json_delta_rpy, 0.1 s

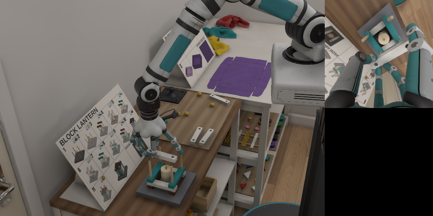R 553 302 175, 0 -1 -100, 20 98 -1, 21, tips 0 -19 147, 93 -30 143, 11 15 147, -11 14 147, -93 -31 143. Base. Camera 230 1394 1074, 21 -82 -54, -98 -22 -5

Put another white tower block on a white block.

{"arm": {"position": {"x": 0.0, "y": 6.1, "z": -0.6}, "grip": 0.04}}
